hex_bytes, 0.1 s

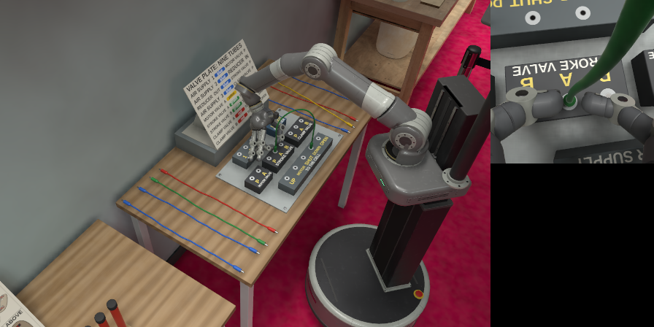R 134 1416 1391, 44 80 -41, -69 0 -73, 16, tips 0 -21 158, 30 125 157, 0 19 160, -30 123 158. Base. Camera 2344, 0 74 67, 100 0 0

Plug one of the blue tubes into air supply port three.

8207FD730800800800E4D800800800800800800800800800800800800800800800
